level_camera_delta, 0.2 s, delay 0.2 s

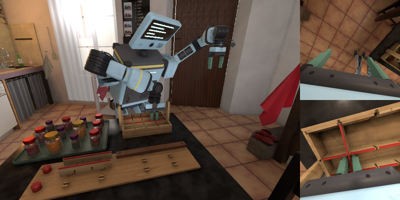R 23 392 724, 0 100 0, -97 0 -22, 14. L 437 93 927, 0 100 0, -84 0 -55, 110. Base. Camera 1172, 0 33 94, 100 1 0

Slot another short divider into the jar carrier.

R497472496500499500500 L500500500 B500500500
